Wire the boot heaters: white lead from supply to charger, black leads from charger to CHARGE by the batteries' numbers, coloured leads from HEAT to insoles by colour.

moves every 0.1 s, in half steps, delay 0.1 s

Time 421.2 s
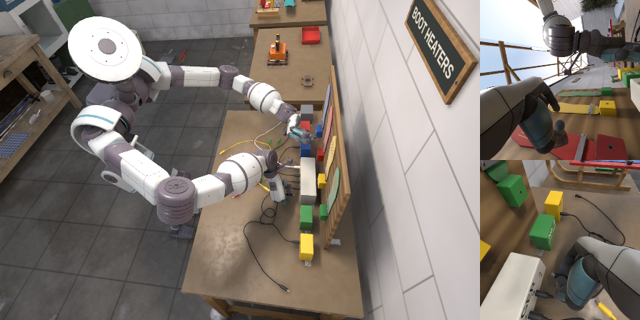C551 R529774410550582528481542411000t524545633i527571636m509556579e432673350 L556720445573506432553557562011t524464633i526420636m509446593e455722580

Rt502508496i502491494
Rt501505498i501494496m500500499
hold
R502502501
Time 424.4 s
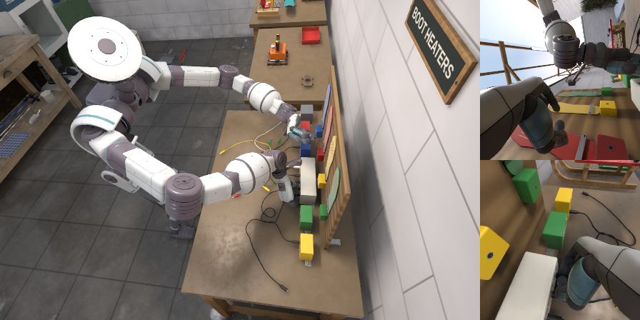C551 R538776411550582528480542412000t522546633i527571636m509556579e436676356 L556720445573506432553557562011t524464633i526420636m509446593e455722580

R503500499t505521488i505479487
R505500498t501507496i501492496
R504494495t500499500i500501500
R503488493
R500476489t501499500
R494466484t500499500i500501500e489476486
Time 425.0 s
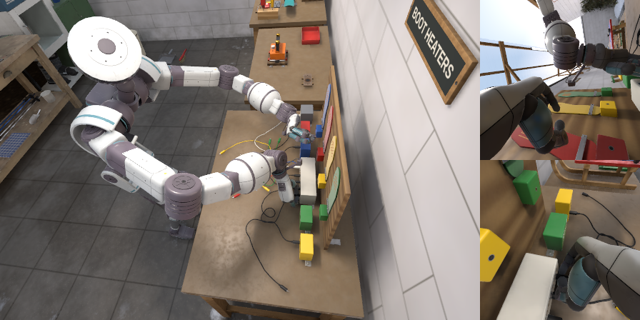C551 R539775410549582528480542412000t522544633i527572636m509556579e436676355 L556720445573506432553557562011t524464633i526420636m509446593e455722580

R486458478t501497500i500504500m500499503e481470478
R475454467501500498500t501493500i499507499m500499507
R464452438501504498500t502493500i499507499m500500507
R453454404498510499500m500500508
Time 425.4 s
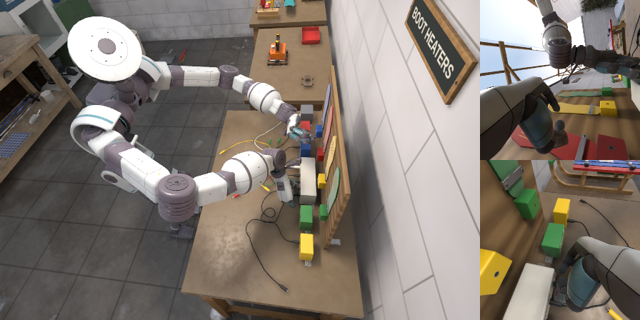C551 R536767406550582528480543412003t523542633i527575636m509555582e432671351 L556720445573506432553557562011t524464633i526420636m509446593e455722580

R448460385494516499500m500500507e434474438
R449472379488520501500e437476446
R452482378483522503500m499500503e447486457
R453492379482524505500e455492464
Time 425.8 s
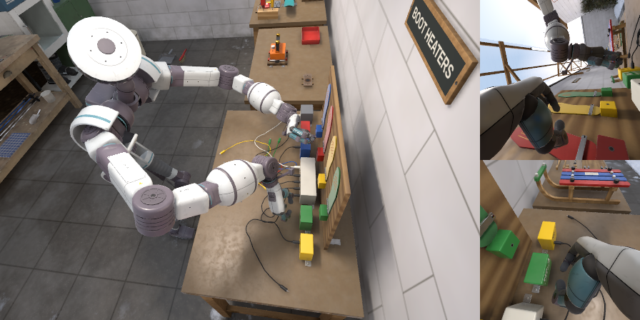C551 R526759383553582520472539413010t524537633i526580635m509555591e419666338 L556720445573506432553557562011t524464633i526420636m509446593e455722580

R456496377480528506500e464494473
R455502375480530506500m500500501e475494482
R458508374477532507500
R461512375476532509500
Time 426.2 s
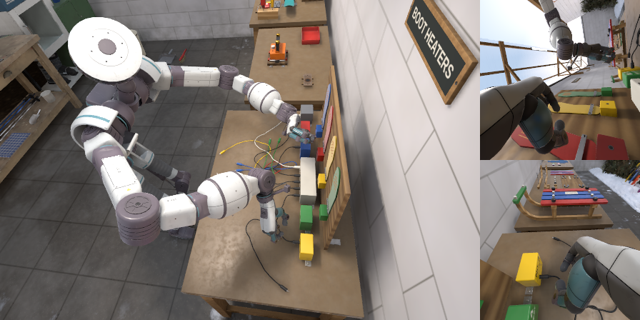C551 R517758358552586500454527415010t524536633i526580635m508555592e410665331 L556720445573506432553557562011t524464633i526420636m509446593e455722580

R461524377475534511500
R464532379477534512500
R472542391480530511500
R479548410484524511500e516544507
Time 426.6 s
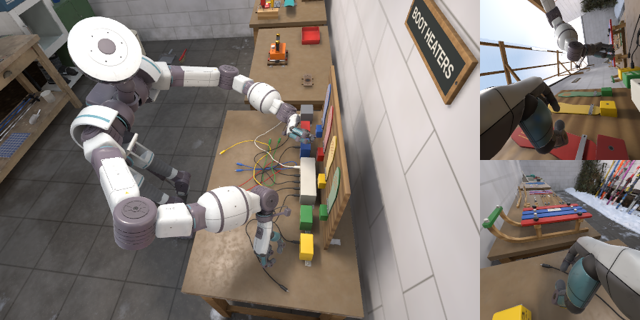C551 R508762331543587476435511425010t524536633i526580635m508555593e408667329 L556720445573506432553557562011t524464633i526420636m509446593e455722580

R488546442488516508500e517542510
R496536470492508508500e517534510
R501520492e516516509
hold
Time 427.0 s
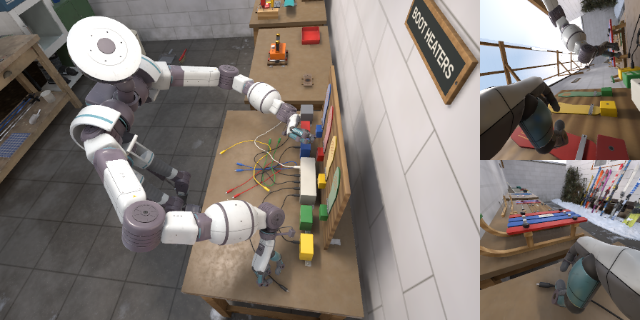C551 R505770317534587464426502433010t524536633i526580635m508555593e411674331 L556719445573506432553557562011t524464633i526420636m509446593e455722580

hold
hold
hold
hold
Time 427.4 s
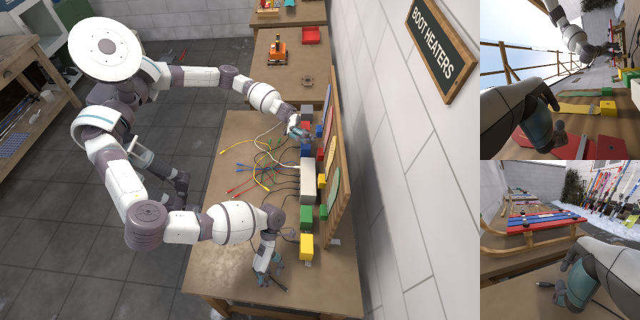C551 R505771317533587463426500433010t524536633i526580635m508555593e412675331 L556720445573506432553557562011t524464633i526420636m509446593e455722580

R507506494500498500500
R513510490499492497500
R518518484499480497500
R522522479499472497500
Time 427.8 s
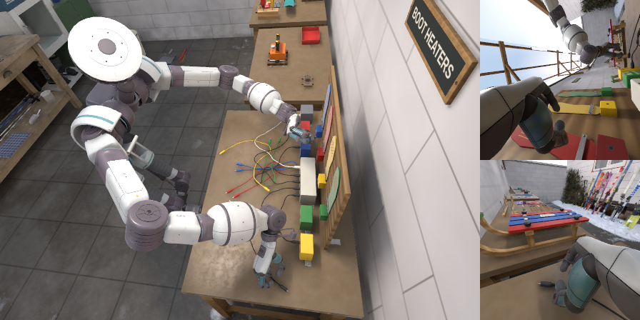C551 R507773316535587464427501432010t524536633i526580635m508555593e412676332 L556720445573506432553557562011t524464633i526420636m509446593e455722580

R523530477501478498500
R521534483501488498500
R516536489e506528505
R511534496e501536503
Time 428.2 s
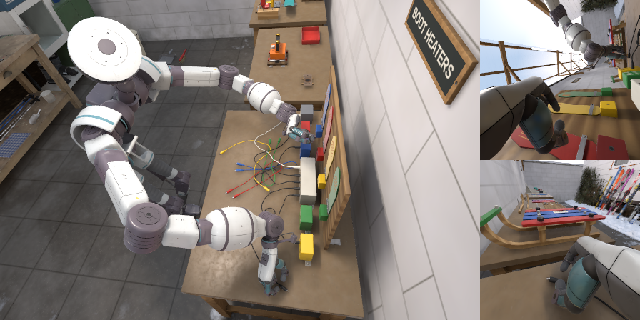C551 R511778312540586469437501422010t524536633i526580635m508555593e411678331 L556720445573506432553557562011t524464633i526420636m509446593e455722580

R506526496
R501516498
R498508499
hold
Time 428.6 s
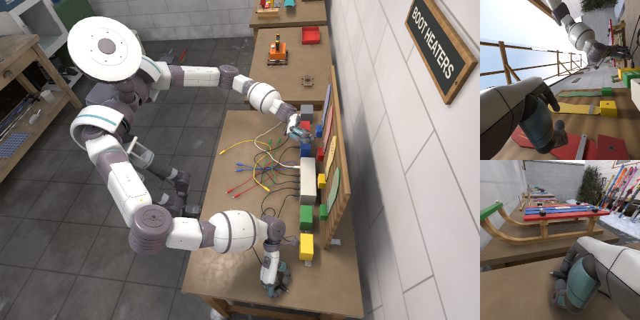C551 R513783312541586469438501422010t524537632i526580635m508555593e412683332 L556720445573506432553557562011t524464633i526420636m509446593e455722580

Rt499500501
hold
Ri500499500
Rt499504501i500495500
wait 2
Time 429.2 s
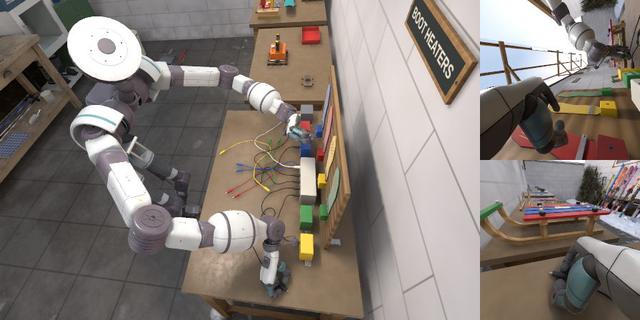C551 R513783312541586470438502422009t525537633i526579635m508555593e412683331 L556720445573506432553557562011t524464633i526420636m509446593e455722580

Rt499503500i501495500
Rt499503500
Ri501495500
Rt499504500i500495500
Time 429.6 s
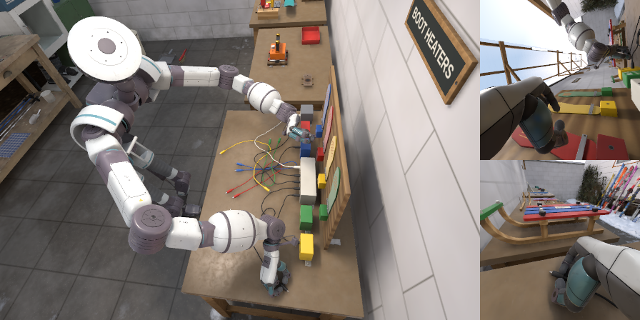C551 R513783312541586470438502422004t525539633i527573635m508555593e412683332 L556720445573506432553557562011t524464633i526420636m509446593e455722580

Ri500495500
Rt499500500i499500500
Rt499504498i501497497m500500498
R500508496t500509496i502493495m500499496
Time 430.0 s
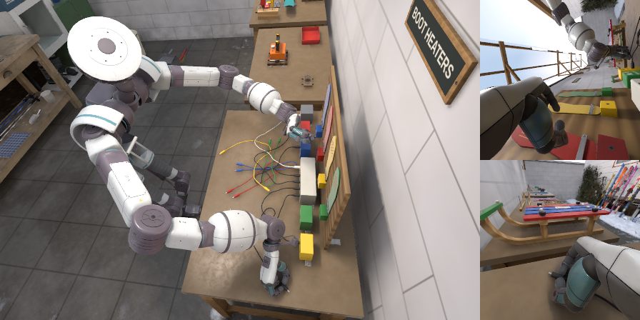C551 R513783312541586470438502422001t525540633i527569636m508555593e412683331 L556720445573506432553557562011t524464633i526420636m509446593e455722580

R500506496t500513495i502489494
R499496497m500500496
R497484497m500500496
R499468497t501510497i502491496m500500496
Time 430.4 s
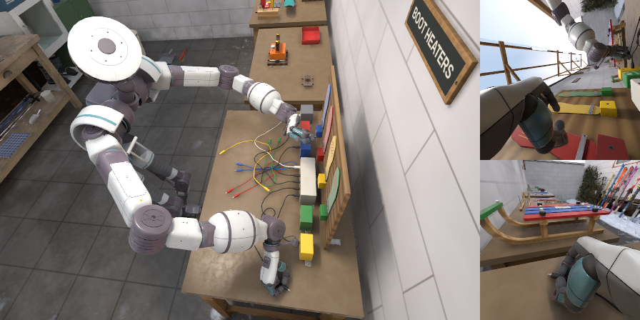C551 R513783312541586469438502422000t525542632i527568635m508554589e412683331 L556720445573506432553557562011t524464633i526420636m509446593e455722580

R501456498t501506498i501494497m500500496
R502456501t501504499i501495498m500500496
R500462500m500500496
R500478500m500500496
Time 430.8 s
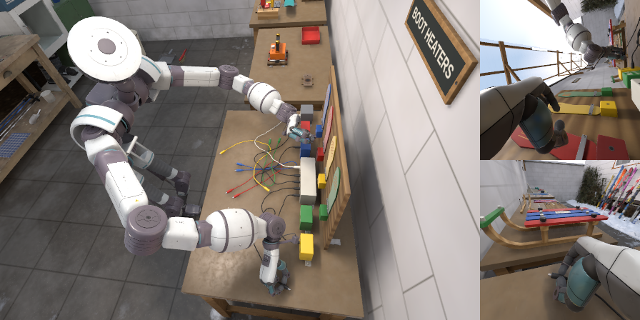C551 R513776311541586469438501422000t524542633i527569635m508554584e410680330 L556720445573506432553557562011t524464633i526420636m509446593e455722580

hold
Rm500501498
hold
R500496500
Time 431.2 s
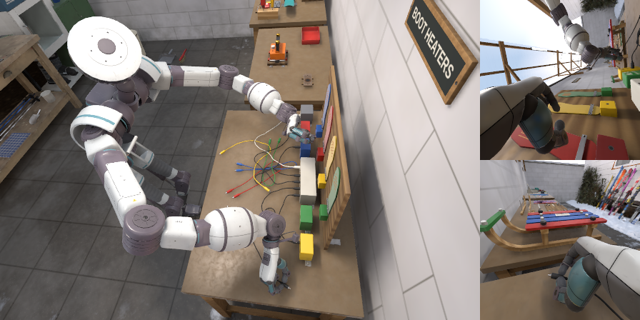C551 R513773311541586469438501422000t524542633i528568635m508555580e409679329 L556720445573506432553557562011t524464633i526420636m509446593e455722580

R499476502
R499450506
R499416522503498499500
R495394540505496498500e472448485
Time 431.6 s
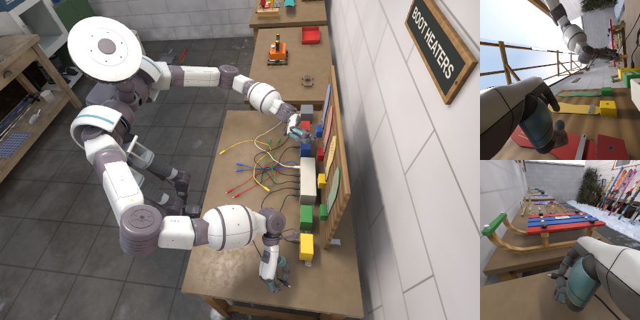C551 R513766312541586469438501421000t524542633i528568635m508555579e408677329 L556720445573506432553557562011t524464633i526420636m509446593e455722580

R493392565509490495500t501505498m500501499
R492408586514482493500t501507497i501493496
R492436602520476494500t501508497i501492496
R496454612526472492500t502509496i502491495
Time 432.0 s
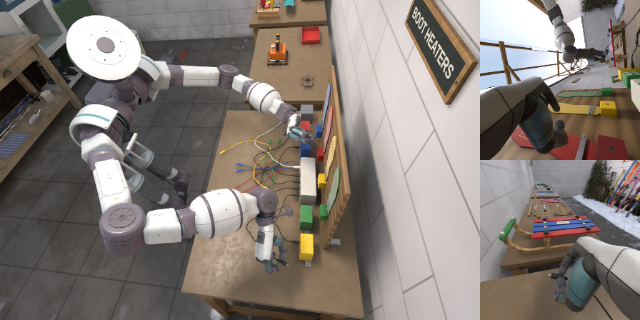C551 R511746327547586480446510416000t524542633i527568635m508556578e401667325 L556720445573506432553557562011t524464633i526420636m509446593e455722580

R498478622529468493500t502510495i502490494e472492485
R499496624529468493500t502511495i502489494e485494493
R504516624528470495500
R511530623528472497500t502513495i502488494
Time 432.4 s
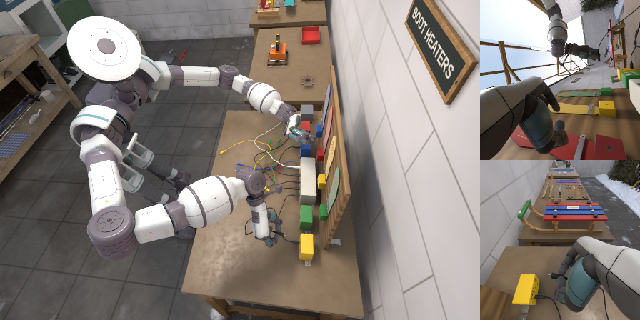C551 R511741353553585506465528410000t525542633i527568635m508556578e396665322 L556720445573506432553557562011t524464633i526420636m509446593e455722580

R516560617524474500500
R524572607518480499500e545524522
R532588591512488499500e561528534
R537600574e569536542
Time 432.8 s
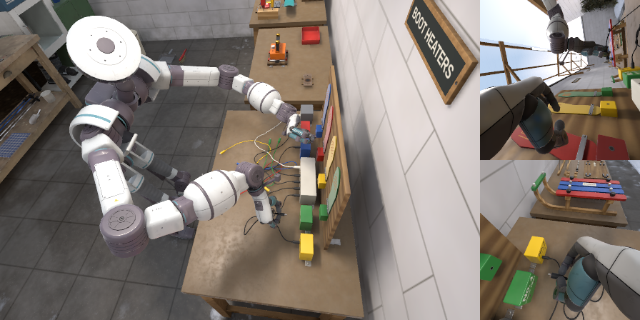C551 R515753377551582526480540411000t525543633i527568636m508556578e401669325 L556720445573506432553557562011t524464633i526420636m509446593e455722580

R542600547
R541594527
R530572511502500501500
R519546502
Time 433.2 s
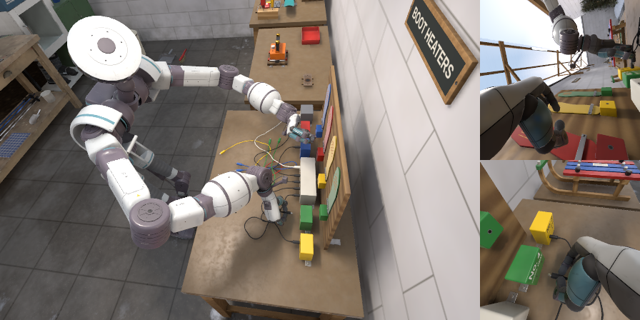C551 R523772386550582528481542411000t525543633i527568636m508556578e414677333 L556720445573506432553557562011t524464633i526420636m509446593e455722580

R507522499
Rt502509496i502491495
R500500500t501505498i501494497
hold
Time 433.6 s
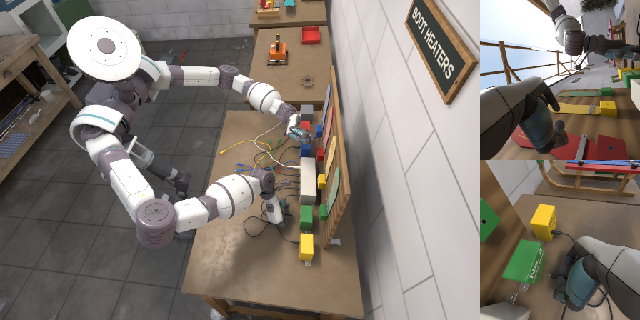C551 R525776386550582528481542411000t525543633i527568636m508556578e417680335 L556720445573506432553557562011t524464633i526420636m509446593e455722580

R502500501
R509500504t502506497
R516498507500498500500
R520500504
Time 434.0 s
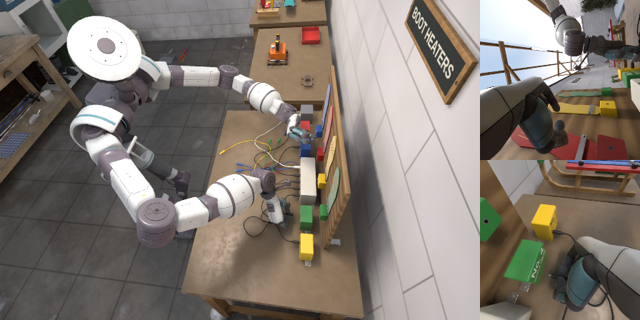C551 R526776386550582528481542411000t525543633i527568636m508556578e417680336 L556720445573506432553557562011t524464633i526420636m509446593e455722580

R517500501
R516500498
R515498496e513494510
R514500498
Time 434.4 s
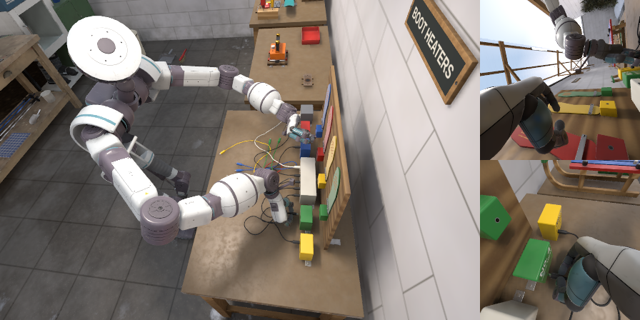C551 R530776386550582529481542411000t525543633i527568636m508556578e419681338 L556720445573506432553557562011t524464633i526420636m509446593e455722580

R512500499
hold
Rt502507497i502492495
Rt502508497i502491495
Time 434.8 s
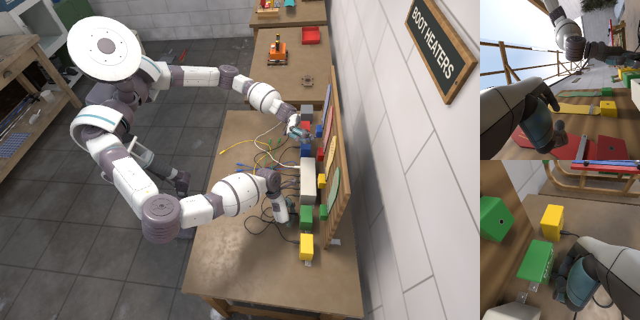C551 R531776386550582528481542411000t525543633i527568636m508556578e421680339 L556720445573506432553557562011t524464633i526420636m509446593e455722580

Rt502509496i502490494
R504500500t502513494i502487492m500500501
R509500500t503521489i504480486m500499502
R513500499t505527484i506475481m500499501
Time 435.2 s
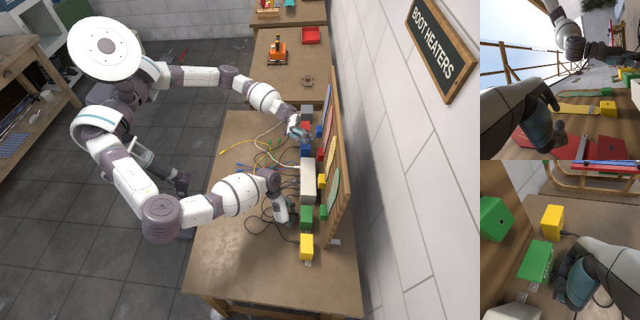C551 R531776386550582528481542411000t525543633i527568636m508556579e421680339 L556720445573506432553557562011t524464633i526420636m509446593e455722580

R515500500i506474481
R516502498t505528484
R519502497m500501499
R521502498
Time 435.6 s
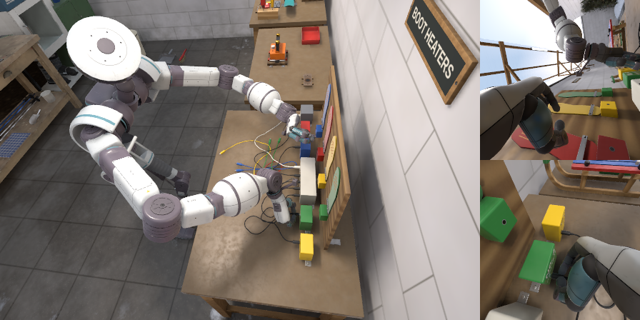C551 R532776386550582528481542411000t523544633i527569636m508555580e421680339 L556719445573506432553557562011t524464633i526420636m509446593e455722580

R518500499
hold
hold
hold
R505500498
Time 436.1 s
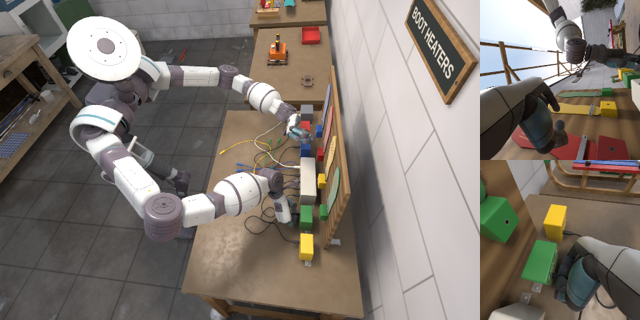C551 R533776386550582528481542411000t523544633i527569636m508556579e422680340 L556719445573506432553557562011t524464633i526420636m509446593e455722580

R500500500
R500500500
R500500500
hold
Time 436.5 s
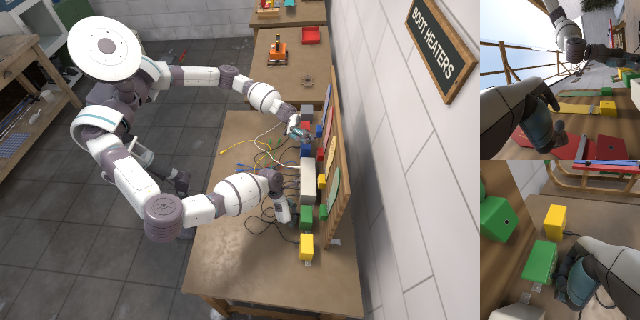C551 R533776386550582528481542411000t523544633i527569636m508556579e422680340 L556720445573506432553557562011t524464633i526420636m509446593e455722580

hold
R504500500t502514492i503485491
R507498499t499500500i500499500
R505494498t500499500i500501500
R502486495
R498476490t501499500i500501499
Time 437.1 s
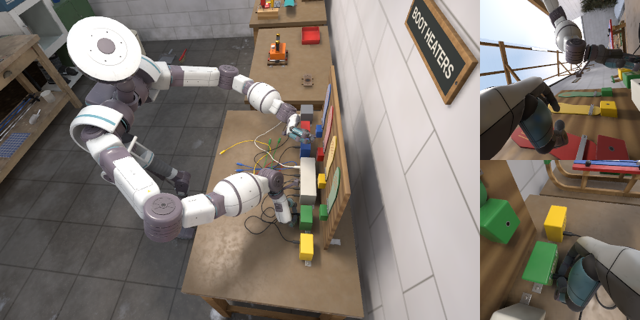C551 R534775386550582528481542411000t523543633i527570637m508556579e422680340 L556720445573506432553557562011t524464633i526420636m509446593e455722580

R493466486t501498500i500501499
R484456491t500495500i499506500m500499504 L498490505
R472450505499502502500t501492500i499509500m500498509 L498480510
R451446537493510501500i499508499m500498509e498464499 L498466519
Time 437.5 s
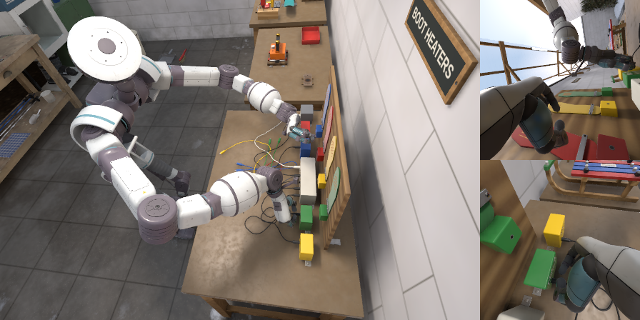C551 R532768384550582528481542411004t523540633i527573636m508555581e419677337 L556719446573506432553557562011t524464633i526420636m509446593e455722581

R434446569486520502500t500497500m500499509 L496458524
R427456595477532503500 L495454531
R428472603472540505500t500501500m500501504 L496452533500498500500
R431490610467546510500 L498452530
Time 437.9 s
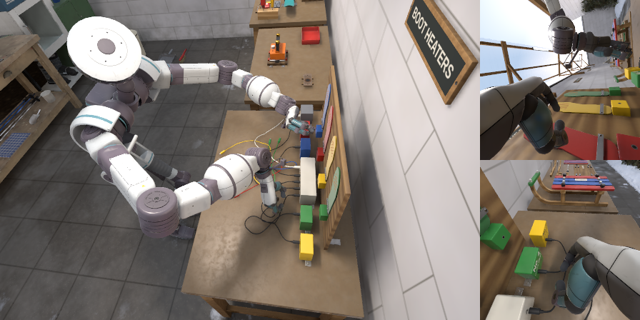C551 R518758397553584511466532412011t524536633i526580635m508554591e421671340 L555710451573506432553557562011t524464633i526420636m509446593e454718585

R436502609466548511500e609500629 L496452529
R440516611467548514500m500500501e611486654 L497452527
R441526607471544516500e600470665 L496454529
R449540595478534514500e578472653 L495456526
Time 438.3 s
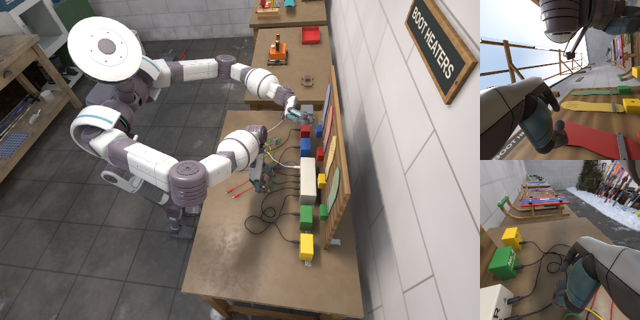C551 R504760417544587476437511423011t524536633i526580635m508555593e441669363 L554700456574506433552557563011t524464633i526420636m509446593e453712592

R460554574484524511500e553502616 L494460524
R477554542e531526568 L495470515
R491544516e514530528 L499484506
R500522500e502510505
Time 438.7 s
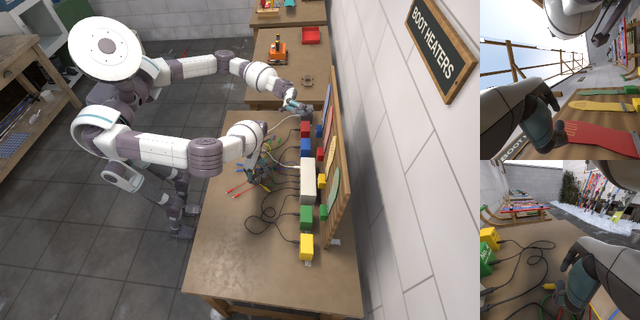C551 R497770429535586462426500432010t524536633i526580635m508554593e453669387 L553694461574506433552557563011t524464633i526420636m509446593e452707596

Re501504503 L498496499
hold
hold
hold
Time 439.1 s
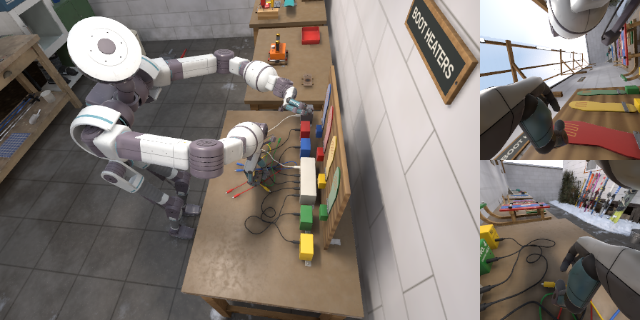C551 R497771429534586463426500432010t524536633i526580635m508554593e454670388 L553693461574506433553557563011t524464633i526420636m509446593e452706596

hold
R504504495503496499500 L501500498
R510510491507490494500
R514518484514476489500
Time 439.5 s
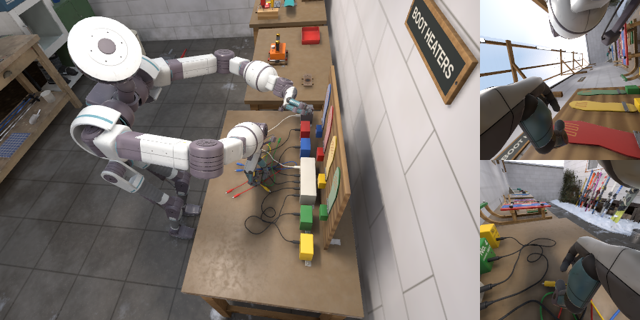C551 R498772429536586464428501431010t524536633i526580635m508554593e453670388 L553692461574506433553557563011t524464633i526420636m509446593e452706596

R513524480518464484500
R512530479516470488500
R509534484510484493500
R508536492
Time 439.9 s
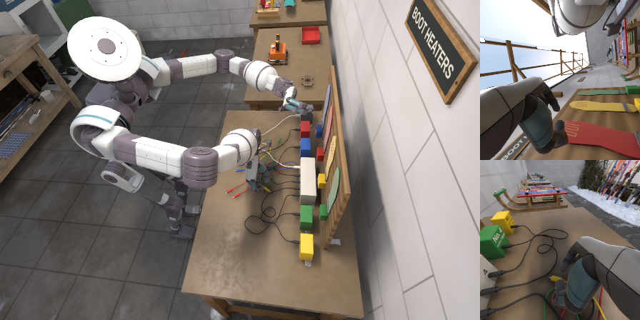C551 R501777426548586481443515419010t524536633i526580635m508554593e450669378 L553692461574506433553557563011t524464633i526420636m509446593e452706596

R505534498
R503524499
R499514497
R498506499
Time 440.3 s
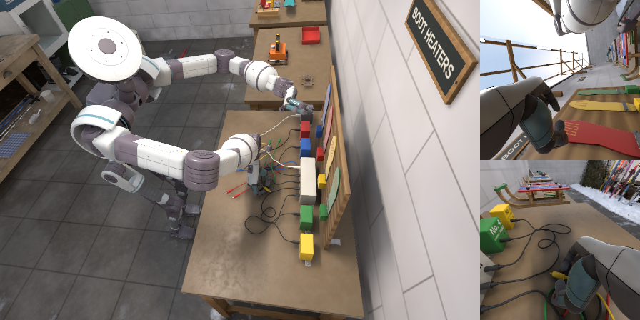C551 R502783425549585482444515419010t524536633i526580635m508554593e450673378 L553692461574506433553557563011t524464633i526420636m509446593e452706596

R500506500
hold
Ri499502502
Ri499503502
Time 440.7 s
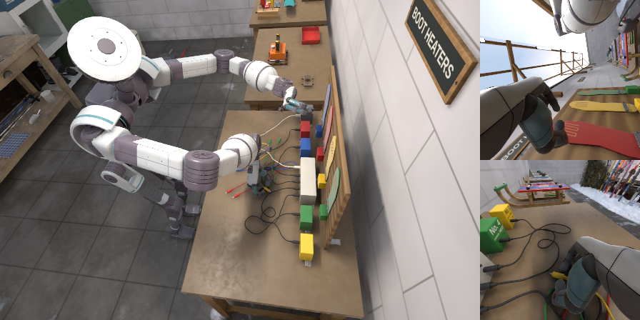C551 R502783425549585482444515419010t524536633i526579634m508554593e450673378 L553692461574506433553557563011t524464633i526420636m509446593e452706596

hold
Rt500501500i499500502
Rt500505500i500497501
R500506500i500496501
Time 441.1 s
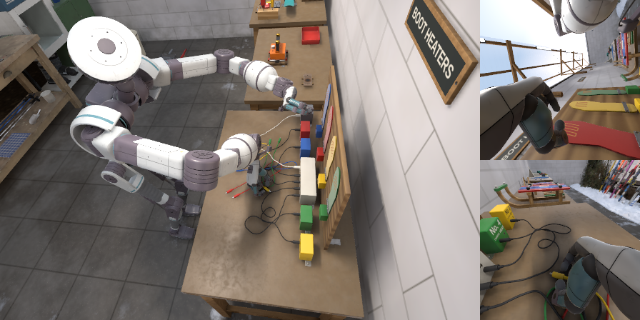C551 R502783425549585482444515419009t524537633i526579635m508554593e450673378 L553692461574506433553557563011t524464633i526420636m509446593e452706596

Ri500496501
Rt500503500i500496501
Ri500496501
Rt500503500i500496500
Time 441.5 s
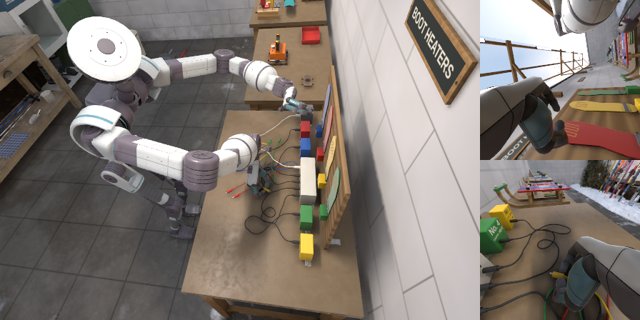C551 R501783425549585482444515419003t524542633i527575635m508554593e449673378 L553692461574506433553557563011t524464633i526420636m509446593e452706596

Rt500503500i501495500
Rt500499500i500500501
Rt501504498i501496499m500500498
Rt501509495i501492496m500499496
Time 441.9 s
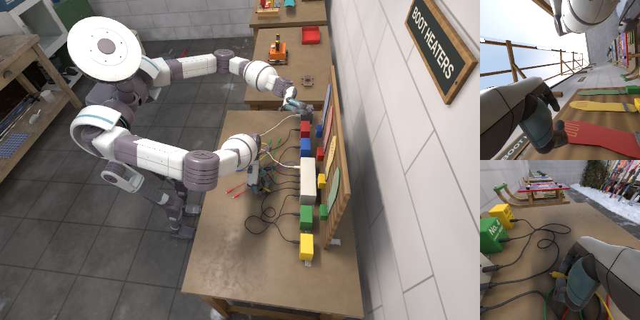C551 R501783425549585482444515419001t524542634i527572635m508554593e449673378 L553692461574506433553557563011t524464633i526420636m509446593e452706596

Rt502513493i502488494
R502502501t502512495m500500496
R502494501t502511495m500500496
R502482501m500500496
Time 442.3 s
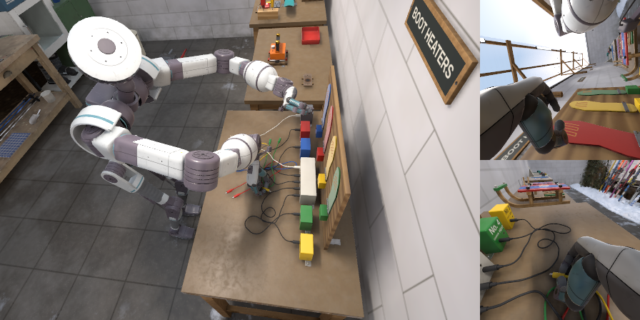C551 R502783425549585482444515419000t524545632i527571634m508554588e450673378 L553692461574506433553557563011t524464633i526420636m509446593e452706596

R500466500t502510496i502491496m500500496
R500456500t501506498i501494498m500500496
R500456500t501504498i501495498m500500496
R500464500m500500496e495472496
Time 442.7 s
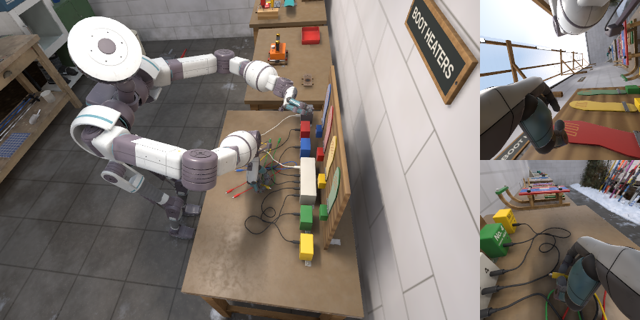C551 R502776425549585483444516419000t524545633i528571635m509554583e449670376 L553692461574506433553557563011t524464633i526420636m509446593e452706596

R500478500m500501497
Rt501505498
hold
hold
